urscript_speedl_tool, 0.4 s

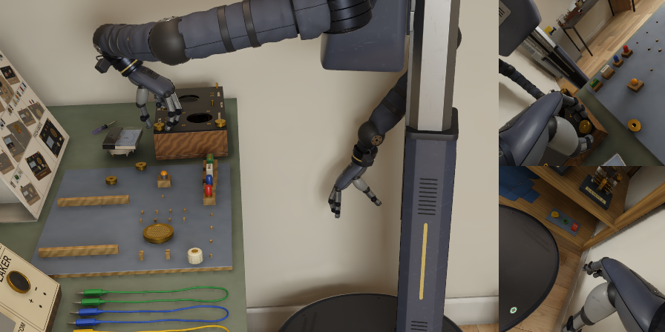R 259 1126 2025, 33 94 -4, -93 33 12, 96, tips 15 -12 123, 21 106 124, 4 106 125, -13 107 122, -28 104 102. L -236 748 1777, 1 100 0, -98 1 20, 32, tips 15 -23 124, 24 -70 125, 6 -70 125, -10 -41 63, -22 -40 57. Base. Camera 1658, -2 44 90, 100 4 0

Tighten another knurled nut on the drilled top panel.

speedl(in_tool([0.000, 0.000, 0.000, 0.00, 0.00, 0.00]), a=5) # right
rq_move(0) # right
set_thumb([0.000, 0.000, 0.000]) # right
set_index([0.000, 0.000, 0.000]) # right
set_middle([0.000, 0.000, 0.000]) # right
set_ring([0.000, 0.000, 0.000]) # right
set_little([0.000, 0.000, 0.000]) # right
speedl(in_tool([0.000, 0.000, 0.000, -0.01, -0.01, -0.86]), a=5) # left
rq_move(174) # left
set_thumb([0.000, -0.003, 0.000]) # left
set_index([0.000, 0.000, 0.000]) # left
set_middle([0.000, 0.000, 0.000]) # left
set_ring([0.000, 0.000, 0.006]) # left
set_little([-0.001, 0.000, 0.003]) # left
set_base([0.000, 0.000, 0.000])
